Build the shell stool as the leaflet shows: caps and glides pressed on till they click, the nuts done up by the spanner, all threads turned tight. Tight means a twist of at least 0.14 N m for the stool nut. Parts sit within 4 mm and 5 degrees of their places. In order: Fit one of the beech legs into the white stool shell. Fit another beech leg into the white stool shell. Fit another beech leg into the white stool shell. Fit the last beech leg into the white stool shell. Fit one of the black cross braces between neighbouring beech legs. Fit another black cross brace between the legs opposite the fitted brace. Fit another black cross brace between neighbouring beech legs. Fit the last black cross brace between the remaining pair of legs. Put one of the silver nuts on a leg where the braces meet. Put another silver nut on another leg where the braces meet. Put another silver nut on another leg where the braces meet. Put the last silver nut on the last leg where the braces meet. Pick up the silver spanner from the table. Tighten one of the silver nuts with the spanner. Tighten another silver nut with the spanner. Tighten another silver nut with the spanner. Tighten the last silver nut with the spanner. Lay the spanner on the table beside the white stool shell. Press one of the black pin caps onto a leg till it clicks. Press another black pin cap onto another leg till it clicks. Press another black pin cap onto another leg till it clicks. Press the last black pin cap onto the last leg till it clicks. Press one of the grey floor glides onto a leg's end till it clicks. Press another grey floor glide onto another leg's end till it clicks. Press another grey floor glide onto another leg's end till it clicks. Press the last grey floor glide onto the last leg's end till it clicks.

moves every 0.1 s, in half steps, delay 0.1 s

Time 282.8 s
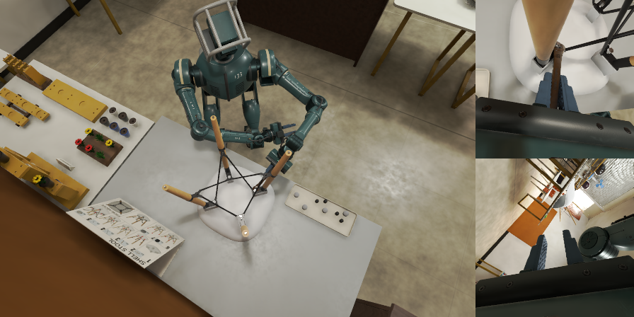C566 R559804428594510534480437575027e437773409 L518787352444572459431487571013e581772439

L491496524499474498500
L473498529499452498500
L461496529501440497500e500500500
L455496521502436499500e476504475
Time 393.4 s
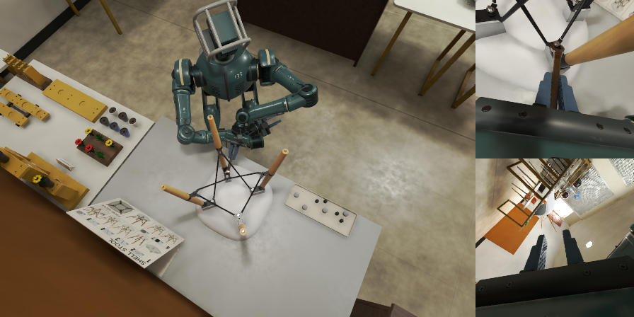C566 R538801443588501547462443573027e419777406 L474787377474570434404488526013e561736427

L507500492500508500500
L516498491500520500500
L525498488502534499500
L532498484502546499500
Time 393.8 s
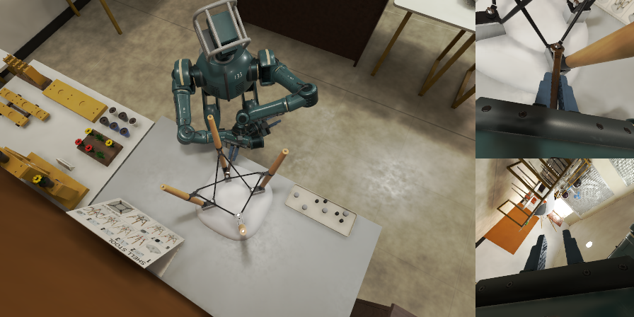C566 R538801443588501547462443573027e419777406 L476787376467571438407488536013e567737431

L532498484499548498500
L530498480496548498500
L526498478496548498500
L525498474497548499500
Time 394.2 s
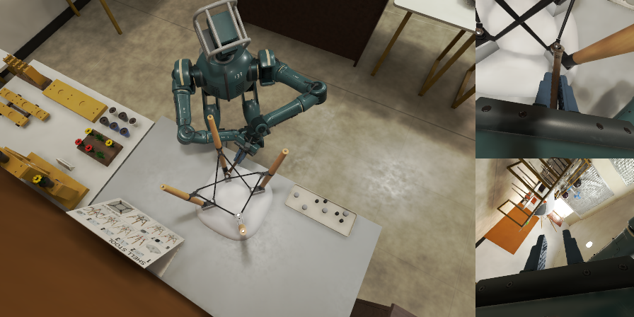C566 R538801443588501547462443573027e419777406 L483787372446571455428488568013e576744436

L522498474496548498500e503560489
L520498470496550498500e484552477
L517500465497554499500
L512502465496552500500
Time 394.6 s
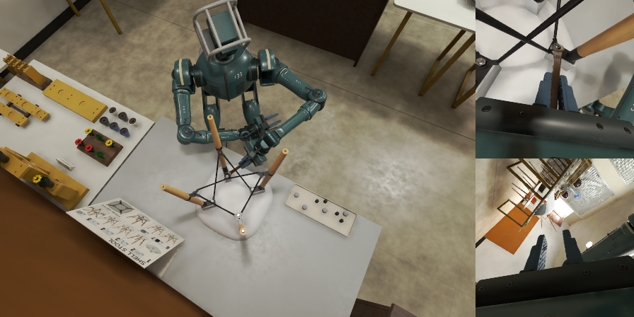C566 R538801443588501547462443573027e419777406 L488787365433572480460488591013e573755431

L512502477496538500500
L511500496
L509498516499488498500
L499498535499462498500
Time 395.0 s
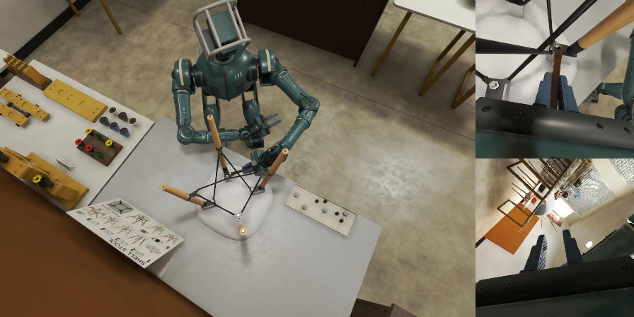C566 R538801443588501547462443573027e419777406 L491787363431571491477490597013e570757429

L488498544499448498500
L480498541500444500500
L476500535501446502500
L473502529501448502500
